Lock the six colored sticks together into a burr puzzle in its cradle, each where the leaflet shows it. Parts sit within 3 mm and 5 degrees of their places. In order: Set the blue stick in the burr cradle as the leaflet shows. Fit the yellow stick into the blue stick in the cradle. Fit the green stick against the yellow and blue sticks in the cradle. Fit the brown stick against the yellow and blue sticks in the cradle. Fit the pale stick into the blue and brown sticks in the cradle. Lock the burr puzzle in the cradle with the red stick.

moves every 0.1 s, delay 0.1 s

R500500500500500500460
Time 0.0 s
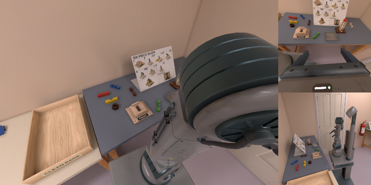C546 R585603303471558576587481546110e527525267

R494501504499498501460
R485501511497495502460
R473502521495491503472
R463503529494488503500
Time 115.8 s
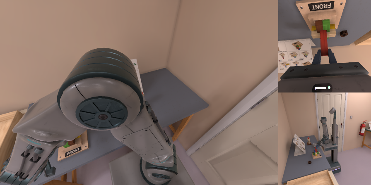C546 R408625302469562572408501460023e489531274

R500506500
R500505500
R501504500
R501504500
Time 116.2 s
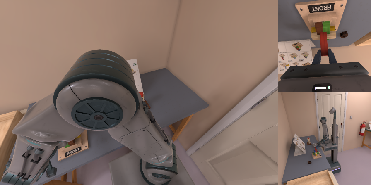C546 R408627302469562572408501460023e488531274

hold
hold
hold
R500505500e495502504
R500509500
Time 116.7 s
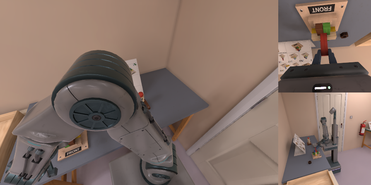C546 R408628302469562572408501460023e487531274

R500511501
R501509500
R501507500
R500505500
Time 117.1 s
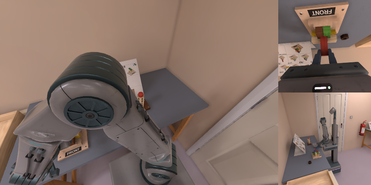C546 R408632302469562572408501460023e484533275

R500505500
R500505500
hold
hold
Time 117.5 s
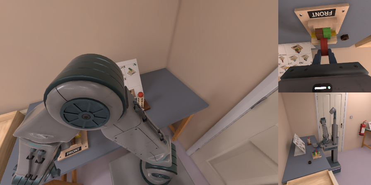C546 R407633302469561573408501460023e483533275

hold
R500503501
R500501501
R500496501
R500491501
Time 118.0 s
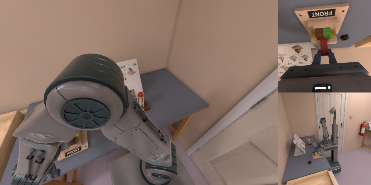C546 R408633302469562572409501460022e483533275

R500485500
R500484500
R500485500
R500488501
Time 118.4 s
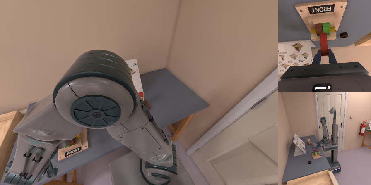C546 R408628302469562572408501460022e487532275

R500490501
R500491500
R501491499
R501492497
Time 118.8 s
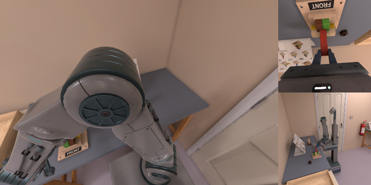C546 R408624302469562572408501460022e490530274

R502492497
R501492497
R501493498
R501494498
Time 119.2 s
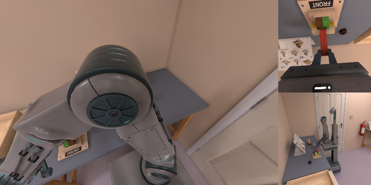C546 R408621301469562572408501460022e492530274

R502494497
R502494497
R501496498
hold
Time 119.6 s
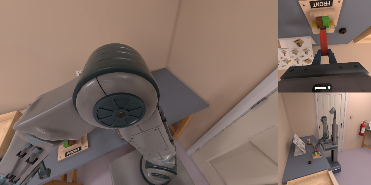C546 R409618300469562572408501460022e494529273

hold
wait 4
R500503502500500501500
R500506505
R499507505499500501500
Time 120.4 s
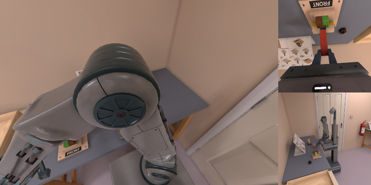C546 R409619300469562572408501460022e494529273

R499505504
R500504502
R500504501
R499504501
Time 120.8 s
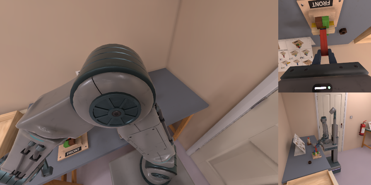C546 R408621301468562572408500460022e493529274

R499504501
R499504502
R500503502
R500503502
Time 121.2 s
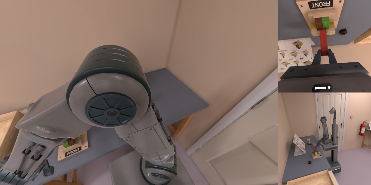C546 R408623302468562572408500460022e491530274

R500503502
R500504501
R500504501501500500500
R500504500
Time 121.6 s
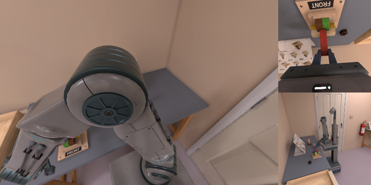C546 R408624302468562571408499460022e491530274

R500504500
R500504501
R500502501
hold
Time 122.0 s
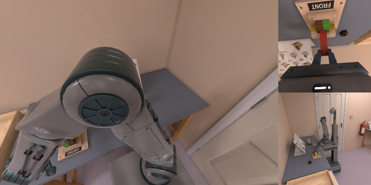C546 R408625302468562572408500460023e490531274

hold
R500502501
R500504500
R500506500
R500505500
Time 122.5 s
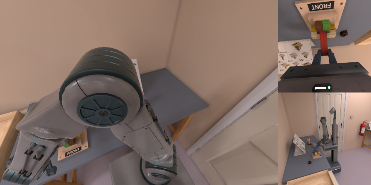C546 R408626302468562572408500460022e489531275

R500504501
R500504501
hold
hold
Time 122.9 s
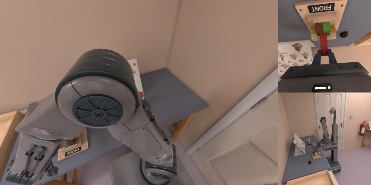C546 R408628302468562572409500460023e487531275

hold
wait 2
R500505500
R500509500
R500511500
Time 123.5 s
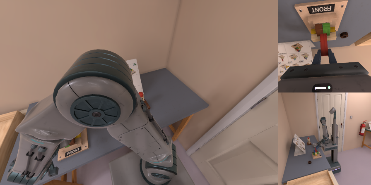C546 R408630302468562572408500460022e487532275

R500509500
R501507500
R500505500
R500505500
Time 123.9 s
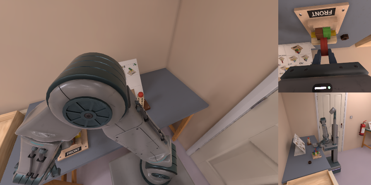C546 R408633302468562572408500460023e484533275

R500506501
R500506501
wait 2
R500504501
R500502501
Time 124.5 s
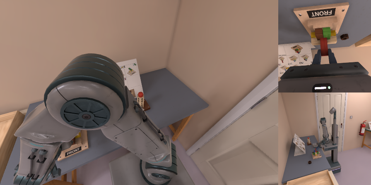C546 R407633302468561573408500460023e483533275

R500497501
R500492501
R500486501
R500483501
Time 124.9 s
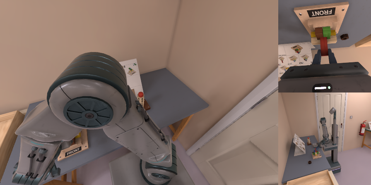C546 R408632302468562572408500460023e485532275

R500484501
R500488501
R500490500
R500491500
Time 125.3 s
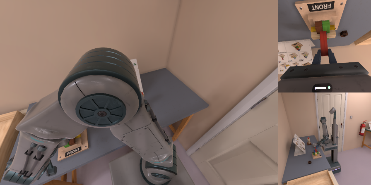C546 R408626302468562572408500460023e489531275

R501492499
R502492498
R502492497
R501492497
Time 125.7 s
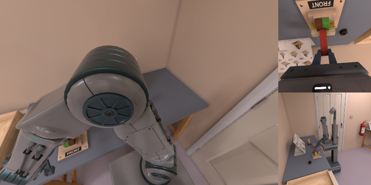C546 R408623302468562572408500460023e491530274

R501493498
R501494498
R502494497
R501494497
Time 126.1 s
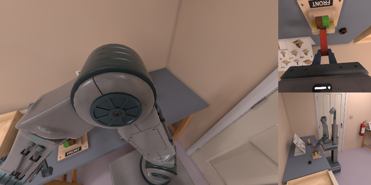C546 R408620301468562572408500460023e493529274

R501495498
hold
hold
hold
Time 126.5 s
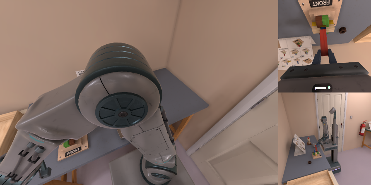C546 R409618300468562572408500460023e495529273

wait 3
R499503501499499500500
R498506503
R498508504
R499507503
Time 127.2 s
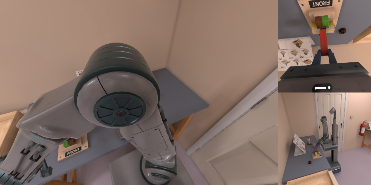C546 R408620301468562571409500459023e494529273

R499506502
R499505502
R499506502
R499505502
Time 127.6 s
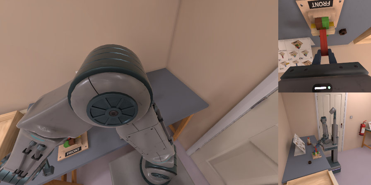C546 R408622302468562571409500459023e492530274

R500504502
R500504501
R500505500
R500506500
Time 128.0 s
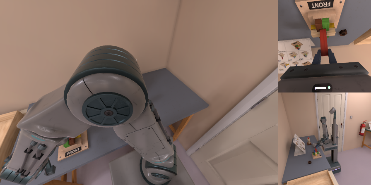C546 R408624302468562571409499459023e491530274

R500506500
R501507500
R501507500
R500506500
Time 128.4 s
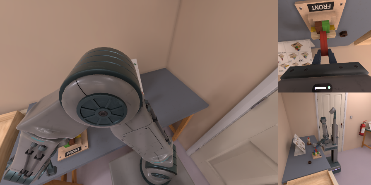C546 R408627302468562571409499459023e489531275

R500504500
hold
hold
hold
R500503500
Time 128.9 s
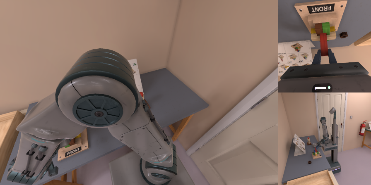C546 R408628302468562571409499459023e488531275

R500507500
R500509500
R500508500
R501506500
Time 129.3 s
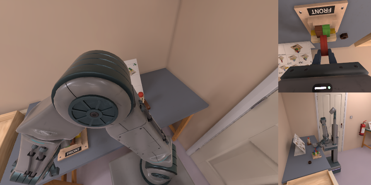C546 R408631302468562571409499459023e486532275

R501504500
hold
hold
R500500500
hold
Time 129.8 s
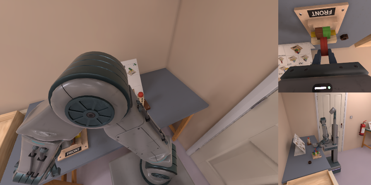C546 R408632302468562571409499459023e485532275

hold
R499500499
R499500499501501499500
R499500499
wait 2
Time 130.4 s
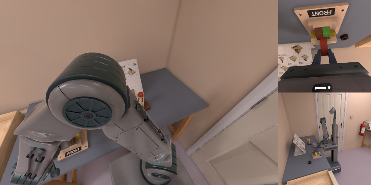C546 R407632302469562572408501460023e484533275

hold
hold
R500501500
R500502500
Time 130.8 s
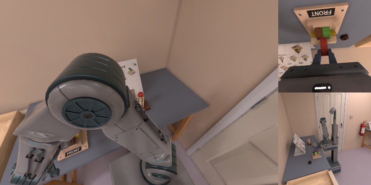C546 R407633302469562572408501460023e484533275

R500503500
R500503500
R500502500
R500502500
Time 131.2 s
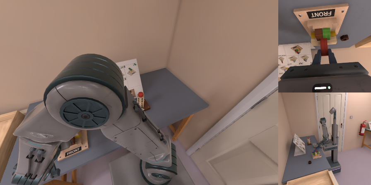C546 R407634302469562572408501460023e483533275

hold
hold
hold
R500504500
R500508500
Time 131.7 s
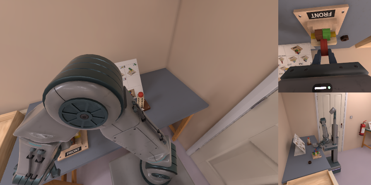C546 R407634302469562572408501460023e482534275

R500510500
R500509500
R500507500
R500505500
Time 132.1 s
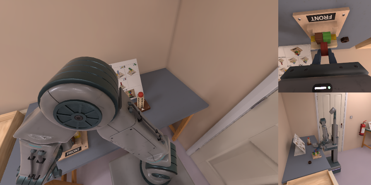C546 R407637302469562572408501460023e480535275

R500503500
R500503500
hold
hold
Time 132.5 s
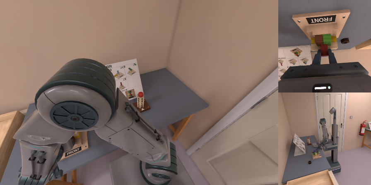C546 R407639302469562572408501460023e478535276

hold
R500502500500500500520
hold
hold
hold
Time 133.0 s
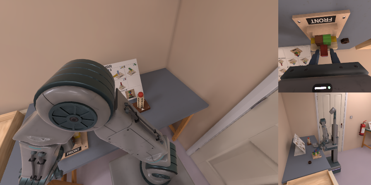C546 R407639301469562572409501460043e478536275

hold
hold
R502492497
R504483493
R506473488
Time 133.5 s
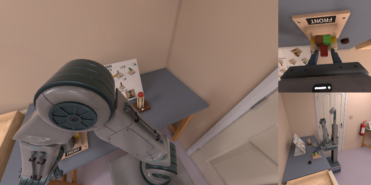C546 R407639301469562572408501460043e479535275

R507467485
R507461483
R508459482
R507461484
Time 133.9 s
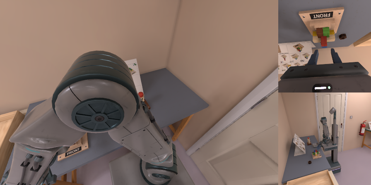C546 R410626296469562572409501460043e489531273

R506468486
R504476490
R503484493
R502492497500500500500
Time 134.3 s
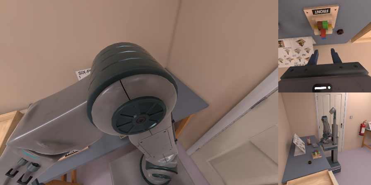C546 R412613290469562572409501460043e499528270

R501497499
hold
hold
hold
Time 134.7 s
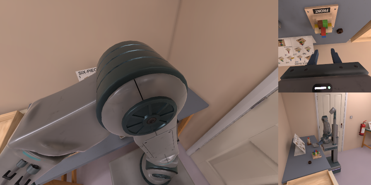C546 R413611289469562572409501460043e500527270

hold
hold
hold
hold
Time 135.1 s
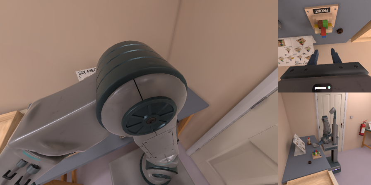C546 R413611289469562572409501460043e500527270

hold
hold
hold
hold
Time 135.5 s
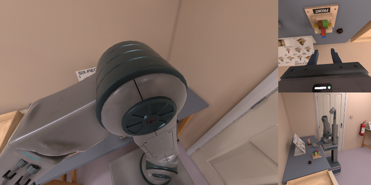C546 R413611289469562572409501460043e500527270

done
